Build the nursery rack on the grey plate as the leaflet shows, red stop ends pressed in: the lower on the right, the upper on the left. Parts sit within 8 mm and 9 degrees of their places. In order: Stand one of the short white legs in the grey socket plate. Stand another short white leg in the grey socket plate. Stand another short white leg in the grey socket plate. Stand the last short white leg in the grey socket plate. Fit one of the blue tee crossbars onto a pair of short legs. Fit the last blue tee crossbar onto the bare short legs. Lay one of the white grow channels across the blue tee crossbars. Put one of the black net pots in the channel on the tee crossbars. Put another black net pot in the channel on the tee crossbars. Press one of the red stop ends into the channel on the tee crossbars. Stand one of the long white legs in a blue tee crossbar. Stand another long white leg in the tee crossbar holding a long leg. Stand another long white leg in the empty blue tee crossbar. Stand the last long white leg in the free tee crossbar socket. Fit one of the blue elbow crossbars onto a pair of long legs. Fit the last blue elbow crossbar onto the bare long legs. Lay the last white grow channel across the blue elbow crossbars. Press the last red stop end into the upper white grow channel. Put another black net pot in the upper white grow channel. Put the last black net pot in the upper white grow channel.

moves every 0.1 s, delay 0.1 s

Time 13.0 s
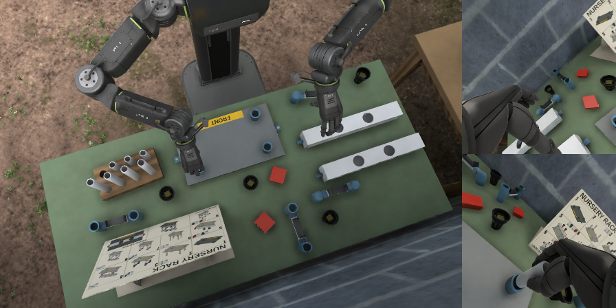C576 R474776315500600499530499405017t513523604i519553606m503553605r490546602l477548592e398734371 L567731339500600500469500595081t513510603i518411604m503410605r489410602l476412586e605684424

R500510501
R500513501
R500516502
R500519501
R500519501
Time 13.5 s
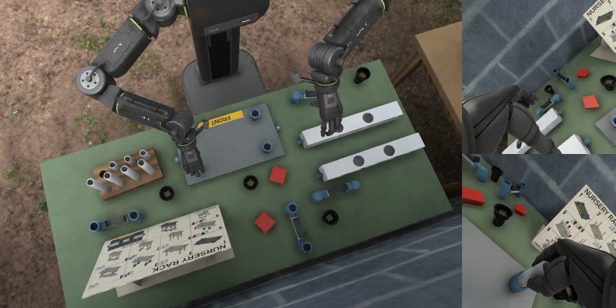C576 R474781315500600499530499405017t513523604i519553606m503553605r490546602l477548592e398736371 L567731339500600500469500595081t513510603i518411604m503410605r489410602l476412586e605684424

R500514501
hold
hold
hold
R500499501t502515496i498489496m500496498
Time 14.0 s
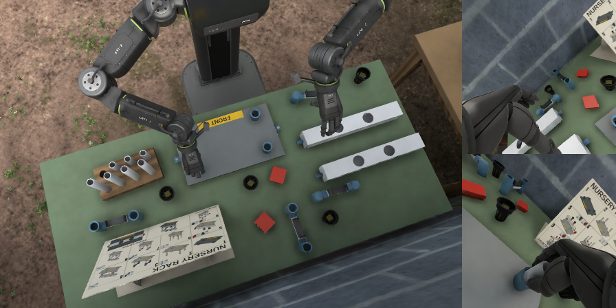C576 R474787315500600499530499405017t513523604i519553606m503553605r490546602l477548592e398738372 L567731339500600500469500595081t513510603i518411604m503410605r489410602l476412586e605684424

R500497501t501505499i499496499m500498500
R500490501t500499500i500501500m500501500r500501500l500501500
R500480501t500499500i501501500r500502500l500502500
R501466500t500499500i501502500m500502500r500503500l500503500
R501454498t500498500i500502500m500503500r500503500l500503500
